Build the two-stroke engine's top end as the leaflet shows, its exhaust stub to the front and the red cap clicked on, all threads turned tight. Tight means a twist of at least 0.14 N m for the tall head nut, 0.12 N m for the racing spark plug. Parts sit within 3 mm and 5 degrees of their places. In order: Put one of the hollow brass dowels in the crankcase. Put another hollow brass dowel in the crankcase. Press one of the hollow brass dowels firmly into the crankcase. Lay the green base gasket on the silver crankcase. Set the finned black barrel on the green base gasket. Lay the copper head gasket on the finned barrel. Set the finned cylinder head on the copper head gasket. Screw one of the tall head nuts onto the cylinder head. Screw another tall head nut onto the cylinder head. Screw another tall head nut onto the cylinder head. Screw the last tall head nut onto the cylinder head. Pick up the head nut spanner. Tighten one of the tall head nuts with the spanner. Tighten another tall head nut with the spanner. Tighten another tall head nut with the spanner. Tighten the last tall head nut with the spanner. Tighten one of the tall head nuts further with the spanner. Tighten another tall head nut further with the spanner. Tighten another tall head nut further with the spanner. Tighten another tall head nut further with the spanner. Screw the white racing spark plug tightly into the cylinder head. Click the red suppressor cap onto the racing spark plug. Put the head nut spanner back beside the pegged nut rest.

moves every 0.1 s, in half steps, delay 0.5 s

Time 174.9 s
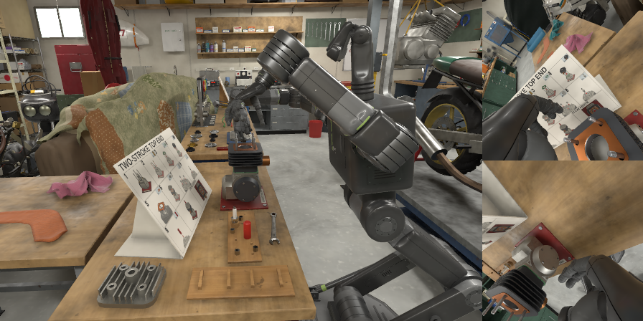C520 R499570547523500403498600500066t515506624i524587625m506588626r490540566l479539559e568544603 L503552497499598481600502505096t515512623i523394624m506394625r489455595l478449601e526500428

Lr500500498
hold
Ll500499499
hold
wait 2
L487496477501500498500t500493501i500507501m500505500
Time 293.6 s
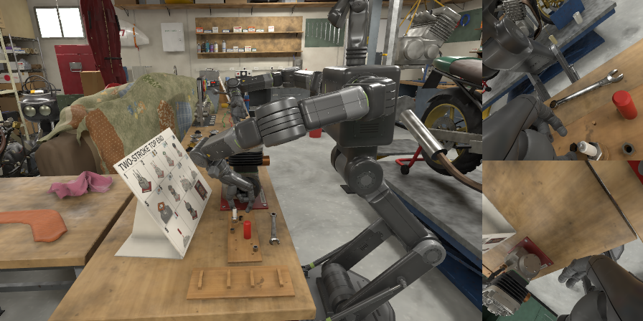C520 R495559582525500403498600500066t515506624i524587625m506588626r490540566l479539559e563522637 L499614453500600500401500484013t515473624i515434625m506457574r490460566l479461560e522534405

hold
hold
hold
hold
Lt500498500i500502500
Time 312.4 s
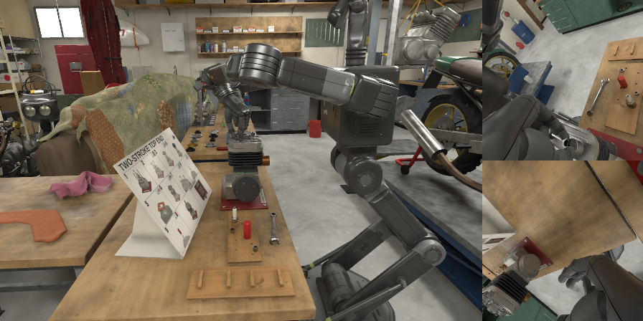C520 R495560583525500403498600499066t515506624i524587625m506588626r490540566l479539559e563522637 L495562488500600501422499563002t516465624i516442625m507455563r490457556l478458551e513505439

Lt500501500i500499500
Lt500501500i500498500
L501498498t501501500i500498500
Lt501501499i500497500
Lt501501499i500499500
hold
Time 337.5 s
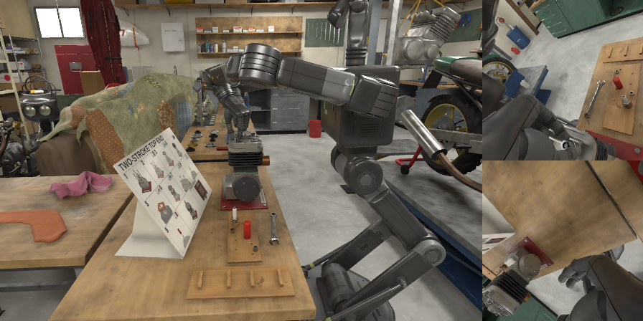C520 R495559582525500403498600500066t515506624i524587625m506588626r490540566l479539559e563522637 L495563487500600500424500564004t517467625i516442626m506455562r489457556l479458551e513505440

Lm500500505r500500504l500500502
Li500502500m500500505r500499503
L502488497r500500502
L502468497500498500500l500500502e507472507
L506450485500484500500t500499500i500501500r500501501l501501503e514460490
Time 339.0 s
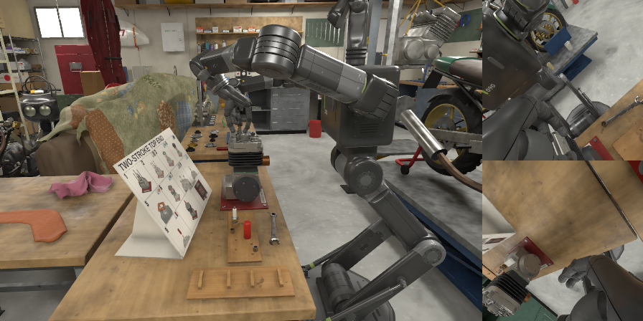C520 R495560582525500403498600500066t515506624i524587625m506588626r490540566l479539559e562522637 L498553470499600501400500499012t515472625i515434626m507457575r490460566l479461559e521497419

L522584394500382500500
L522584394500382500500
L521584395500382500500
L520588400500386500500
L518594410502398501500
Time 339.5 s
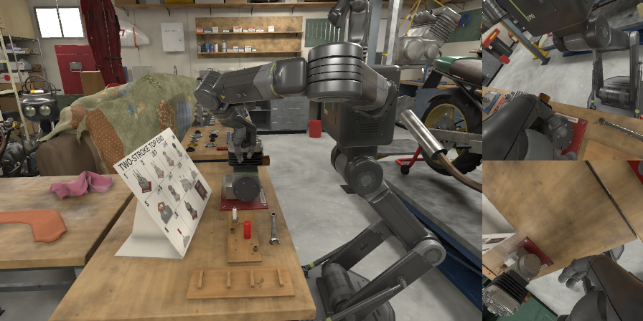C520 R495559582525500403498600500066t515506624i524587625m506588626r490540566l479539559e563522637 L503569445500600500445500417013t515473625i515434625m507457575r490460566l479461559e544508385

L513598431502422501500
L507604458500452500500
L501598481498478499500
L499584494
L498558499
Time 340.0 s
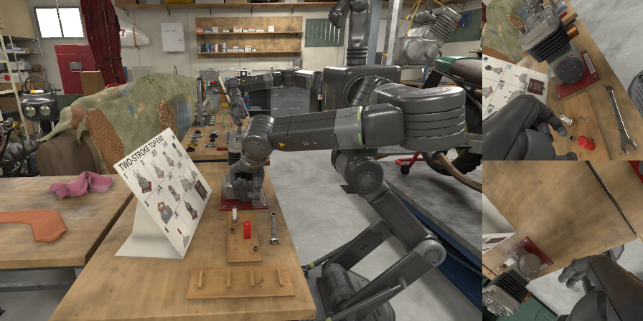C520 R496559582525500403498600500066t515506624i524587625m506588626r490540566l479539559e562522637 L507590421500600500536500407013t515473625i515434625m507457575r490460566l479461559e579525368

L500528500
hold
hold
hold
hold
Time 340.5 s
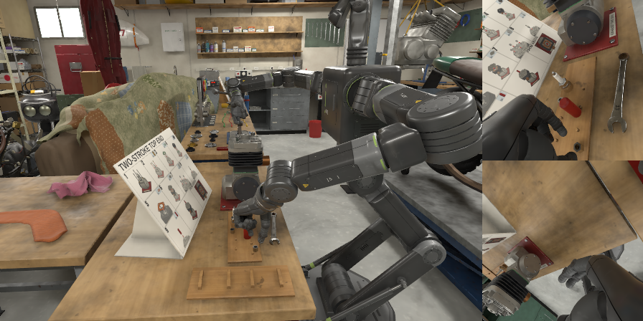C520 R496559582525500403498600500066t515506624i524587625m506588626r490540566l479539559e562522637 L509612413500600501562500422013t515473625i515434625m507457575r490460566l479461559e586529367

L499498502
L498498503
hold
hold
hold
L499514502500498500500
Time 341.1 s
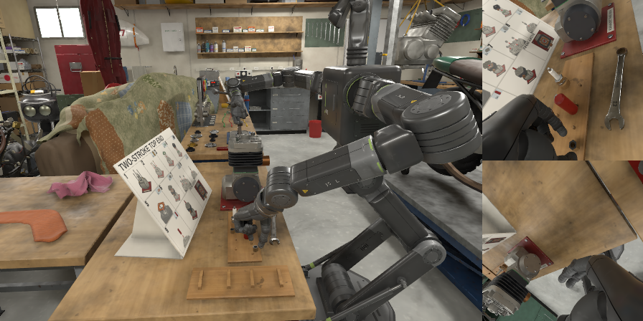C520 R496559582525500403498600500066t515506624i524587625m506588626r490540566l479539559e562522637 L509614413500600500562500422013t515473625i515434625m507457575r490460566l479461559e584529367

L499526502500496500500
L500532500
L500524500500496500500
L502514501
L500504500
hold
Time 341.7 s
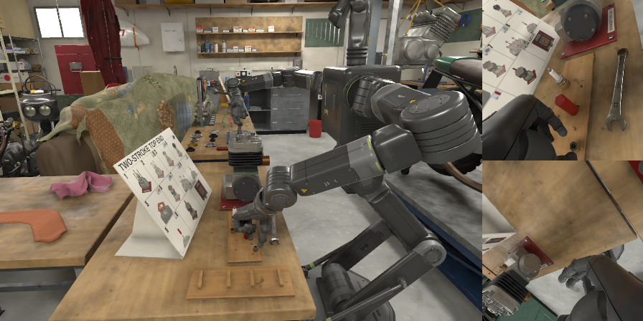C520 R496559582525500403498600500066t515506624i524587625m506588626r490540566l479539559e562522637 L508615414500600501562501422013t515473625i515434625m507457575r490460566l479461559e583529367

hold
Lt500496500i500502500
Lt500494500i500505500
hold
Lt500494500i501505500
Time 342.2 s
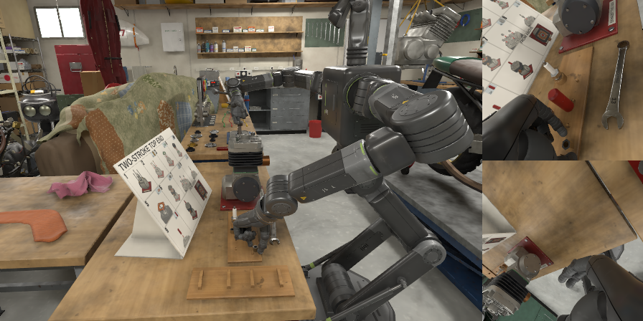C520 R496559582525500403498600500066t515506624i524587625m506588626r490540566l479539559e562522637 L508620414500600501564501423013t515473625i515434625m507457575r490460566l479461559e580529368

Lt500494500i501505500
Lt500494499i501505500
Lt500493499i500505500
Lt500494498i500504498m500500499r500500499
Lt501491497i501508497m500500497r500500497l500500498
Lt502488496i502510496
Lm500500497r500500497l501500497
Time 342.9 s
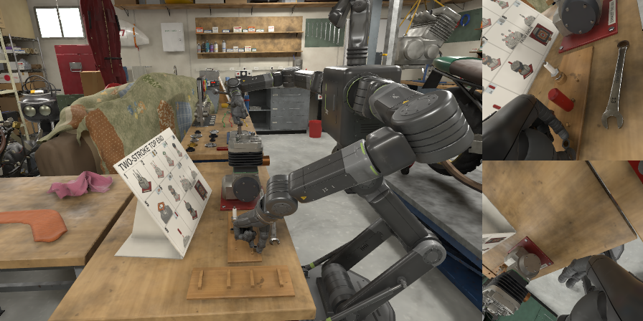C520 R496559582525500403498600500066t515506624i524587625m506588626r490540566l479539559e562522637 L508620414500600500564500423004t515467625i516440626m507457575r490460566l479461559e581529368

Lt501489497m500500497r500500497
Lm500500497r500500497l501500498
Lm500500497r500500497l500500498
hold
Lm500500497r500500497l500500498
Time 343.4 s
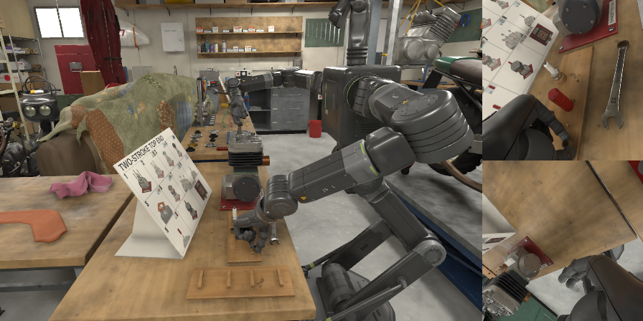C520 R496559582525500403498600500066t515506624i524587625m506588626r490540566l479539559e562522637 L508620414500600500564500423001t515465624i516442625m507456572r490460564l479461558e581529368

L502498501
L502488501m500500497r499499498l500499498
L500476500
L500466500m500499498l500499499
L500450500m500499498r500499499l500499499
L500428500
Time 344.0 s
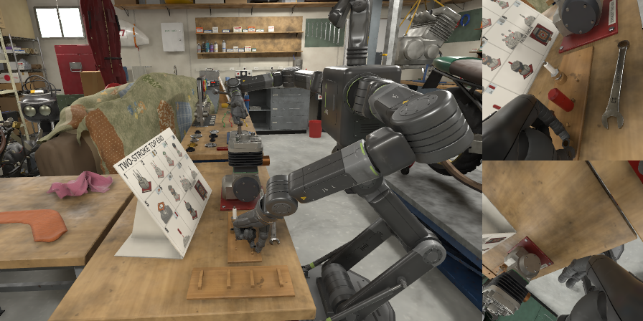C520 R496559582525500403498600500066t515506624i524587625m506588626r490540566l479539559e562522637 L508620414500600500564500423001t515465624i516442625m507456567r491460559l479461554e580529368

L498406513500488500500
L496392534500468500500t502489497r500499499l500499499
L493398553498452499500
L490416564498442499500
L488438567501438498500
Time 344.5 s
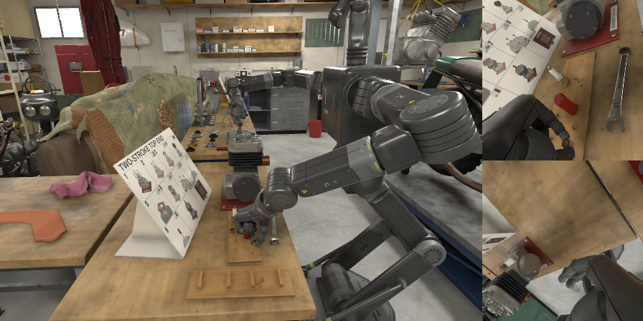C520 R496559582525500403498600500066t515506624i524587625m506588626r490540566l479539559e562522637 L508614414500600500564500423002t515465624i516442625m507455564r490459557l478459552e584529367

L487444571503434499500
L486442573500432500500
L487438576500430500500
L483434581500424500500
L483428588502416501500
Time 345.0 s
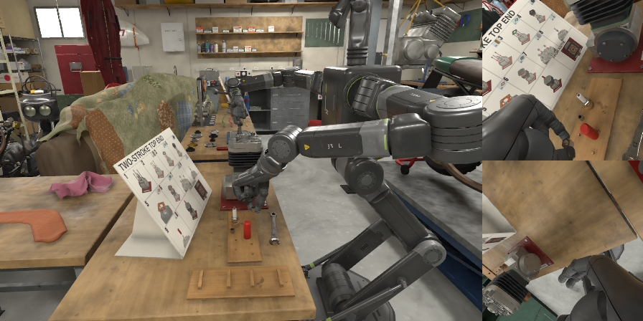C520 R496559582525500403498600500066t515506624i524587625m506588626r490540566l479539559e562522637 L507592422500600499582500442002t515465625i516442625m507455563r490458556l478458551e591529367

L483422595502410501500
L484420598500406500500
L485420604499404497500e334398665
L484422608499404497500e377368690
L485432611498406499500e420366695
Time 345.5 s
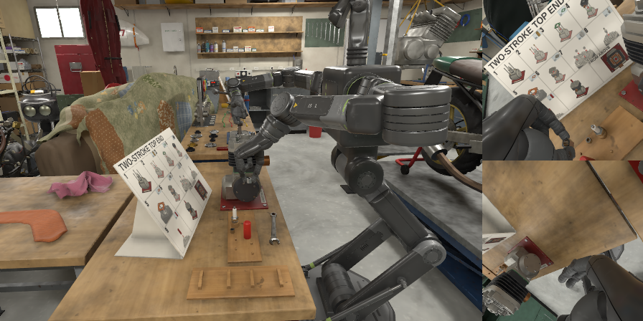C520 R496559582525500403498600500066t515506624i524587625m506588626r490540566l479539559e562522637 L505578439500600500600500494002t515465625i516442625m507455563r490458556l478458551e570522370

L487452607500418500500e447406677
L488474603500430500500
L487494597502444501500
L485508596502450501500
L485514599502454501500
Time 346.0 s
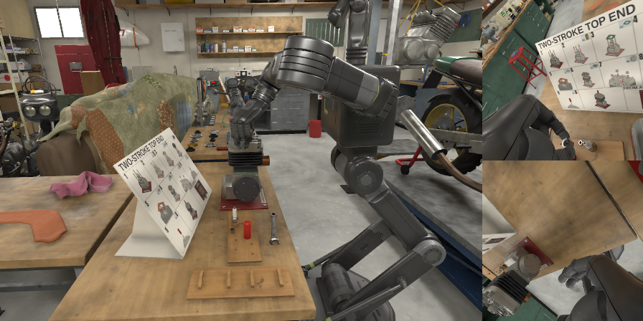C520 R495560582525500403498600500066t515506624i524587625m506588626r490540566l479539559e562522637 L500560463500600500578500563002t515465625i516442625m507455563r490458556l478458551e530500401

L486514595501456498500
L491510581501464498500
L494506559502472501500
L499502530
L500500507
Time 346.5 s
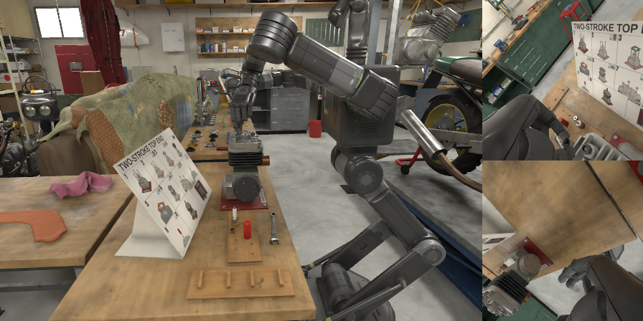C520 R495560582525500403498600500066t515506624i524587625m506588626r490540566l479539559e562522637 L497554488499600500532500595002t515465625i516442625m507455563r490458556l478458551e519489437

hold
hold
hold
hold
hold
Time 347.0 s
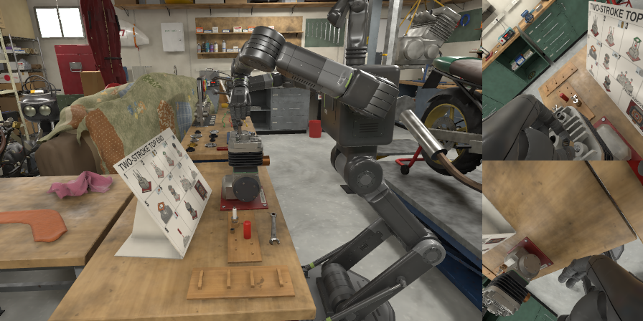C520 R495560582525500403498600500066t515506624i524587625m506588626r490540566l479539559e562522637 L494557505500600500505500600002t515465625i516442625m507455563r490458556l478458551e516494458

L502498497
L503498495
hold
hold
hold
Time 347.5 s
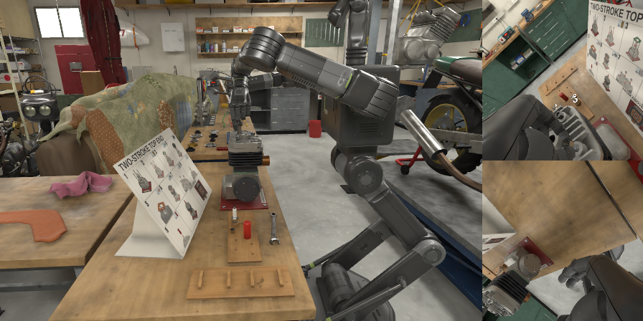C520 R495559582525500403498600500066t515506624i524587625m506588626r490540566l479539559e562522637 L494557505500600500505500600002t515465625i516442625m507455563r490458556l478458551e516495458

L503508499
L503520499
L504524498e489528502
L502518497e488530499
L502510497
hold
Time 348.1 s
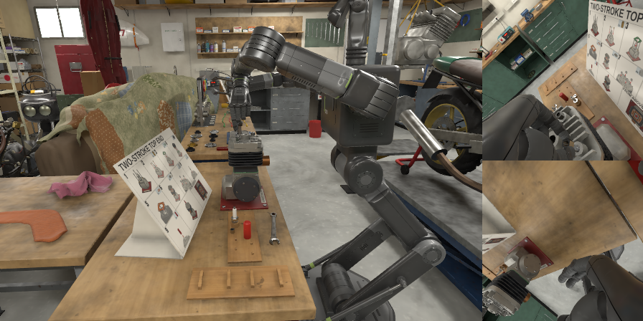C520 R495559582525500403498600500066t515506624i524587625m506588626r490540566l479539559e562522637 L494557505500600500505500600002t515465625i516442625m507455563r490458556l478458551e516494457

hold
hold
hold
L501498498501544498500t502486495i502513495r500499500e514464497
L501498498500590500500i502514495e527432482
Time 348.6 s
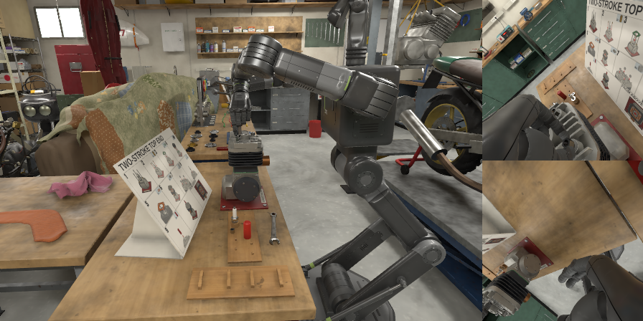C520 R495560582525500403498600500066t515506624i524587625m506588626r490540566l479539559e562522637 L494562505500600500505500600002t515465625i516442625m507455563r490458556l478458551e515499457

L502498497500622500500e527434458
L502500497500626500500
L502500497500626500500
L501498498500626500500
L501498498500626500500
L503500499500626500500
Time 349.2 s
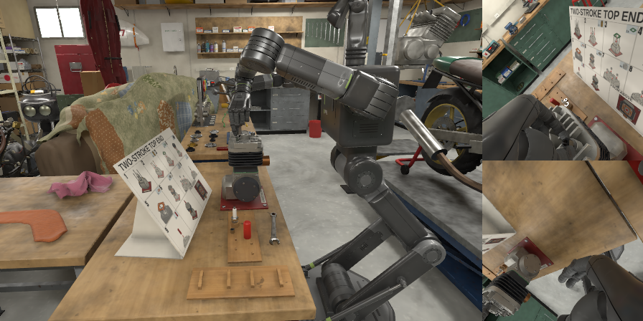C520 R495560582525500403498600500066t515506624i524587625m506588626r490540566l479539559e562522637 L494562505500600500530500595001t516464624i516442625m507455563r490457556l478458551e517493456

L504500498500626500500e520534383
L504500498501624498500
L504498498501614498500t500487496
L504498498503602499500e518540432
L504498498502596501500
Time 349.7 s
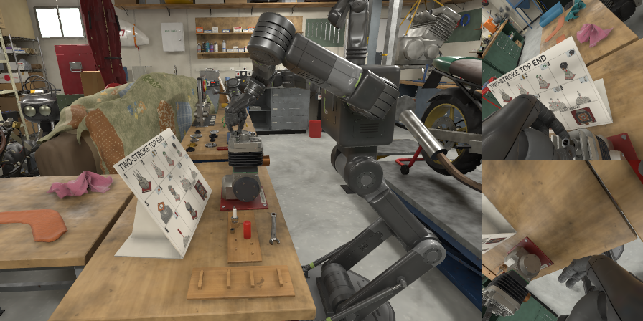C520 R495559582525500403498600500066t515506624i524587625m506588626r490540566l479539559e562522637 L494562505500600500597500523001t516464624i516442625m507455563r490457556l478458551e520490435

L503500499503590499500
L503498499501588498500e487570484
L503498499501590498500i503516494e474606499
L503498499500600500500e465628520
L504500498500608500500
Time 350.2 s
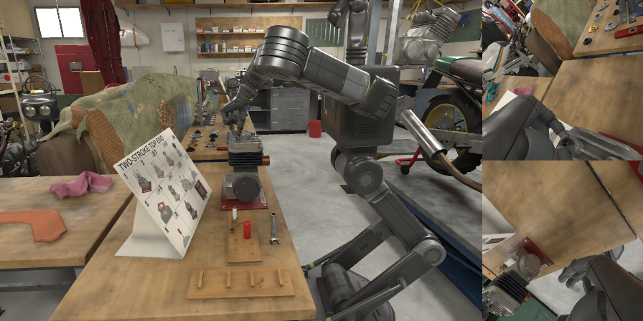C520 R495560582525500403498600500066t515506624i524587625m506588626r490540566l479539559e563522637 L494561505500600499575499433001t515464624i516441626m507455563r490457556l478458551e524499411

L504500498500618500500
L504498498500622500500
L504498498500628500500e461512607
L504498498500626500500e465492614
L504498498500626500500t503486495e473476617
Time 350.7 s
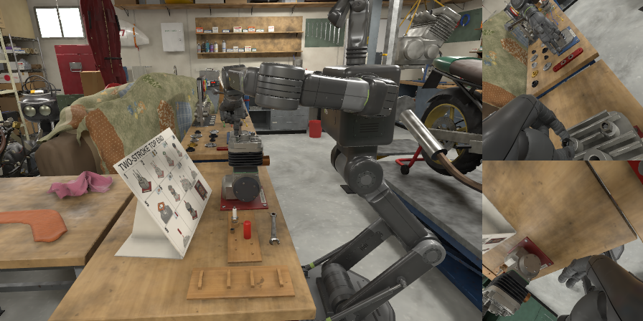C520 R495560582525500403498600500066t515506624i524587625m506588626r490540566l479539559e562522637 L494561505500600500510500400001t515464624i517442625m507455563r490457556l478458551e521518408

L504500498499626502500e481448616
L504498498499628502500e494422612
Re498504499 L502498497498628503500t503484495i501513495e505410603
L501498496499626502500e515410598
L501498496499616502500e523418576
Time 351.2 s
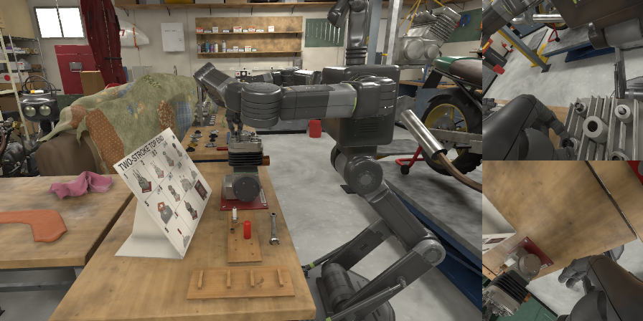C520 R495559582525500403498600500066t515506624i524587625m506588626r490540566l479539559e563522637 L494562505500600500422501437002t514465625i517443625m507455563r490457556l478458551e512526428

L501496496499576502500
Le509472526
Lt498485495
hold
L501498496i502513495
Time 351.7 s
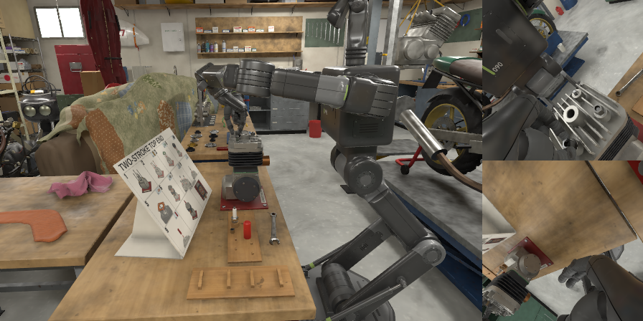C520 R495559582525500403498600500066t515506624i524587625m506588626r490540566l479539559e563523637 L494562505501600501406501535002t517466625i516443625m507455563r490457556l478458551e511511452

Lt500493498i501506498
Lt501500500i500501500
Lt501501500i500499500
Lt501502500i500499500
Lt501502500i500498500
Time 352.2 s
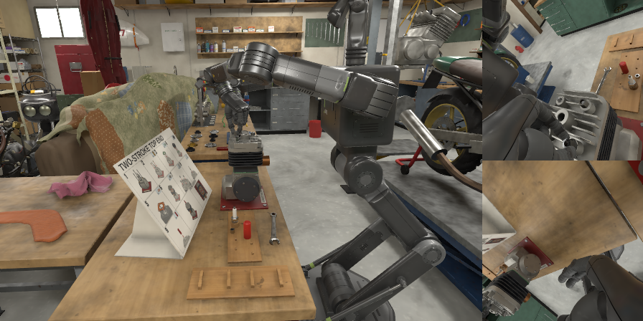C520 R495559582525500403498600500066t515506624i524587625m506588626r490540566l479539559e563522637 L494562505501600500423501563002t517466625i516443625m507455563r490457556l478458551e513504458

Lt501503500i500497500
L502498497500502500500t500503500
Lt499502500i500497500m500500502r500501502l500501501
Lt498500500i499498500m500501507r500502506l501502505
Lm500501505r500501504l500502504
Lm500502505r500503504l501502506
